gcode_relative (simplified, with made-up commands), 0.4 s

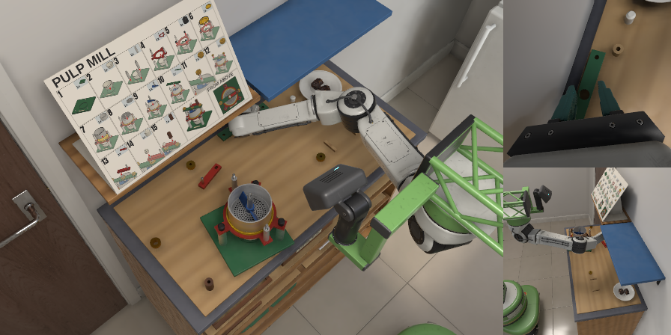R 1019 -59 59, 27 -44 -86, -89 -46 -5, 41. Base. Camera 259 621 1359, 39 -36 -85, -67 -74 0

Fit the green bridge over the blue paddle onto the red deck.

G91 G1 X5.4 Y-7.3 Z-4.0 A4.2 B1.4 C-20.0 S40.6
